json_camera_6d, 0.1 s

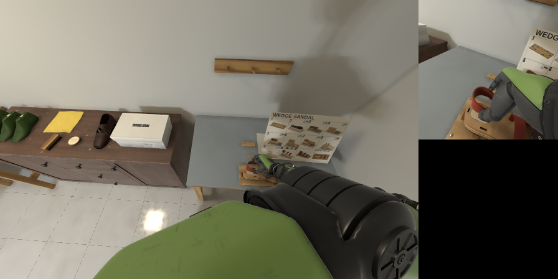R 243 144 759, -33 47 82, 6 -85 52, 30, tips 15 15 125, 15 77 126, 6 43 69, -10 41 61. Base. Head -22 58. Camera 823, 0 -53 -85
{"arm": {"position": [0.243, 0.144, 0.759], "rotation": [-0.941, -0.221, -0.255, 0.061, -0.855, 0.516], "gripper": 0.030, "thumb": [0.015, 0.015, 0.125], "index": [0.015, 0.077, 0.126], "middle": [0.006, 0.043, 0.069], "ring": [-0.010, 0.041, 0.061]}, "base": [0.000, 0.000, 0.000], "head": [-0.385, 1.012]}

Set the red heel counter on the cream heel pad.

{"arm": {"position": [0.241, 0.161, 0.755], "rotation": [-0.935, -0.235, -0.266, 0.061, -0.845, 0.532], "gripper": 0.015, "thumb": [0.015, 0.019, 0.124], "index": [0.015, 0.073, 0.125], "middle": [0.006, 0.043, 0.069], "ring": [-0.010, 0.041, 0.060]}, "base": [0.000, 0.000, 0.000], "head": [-0.385, 1.011]}
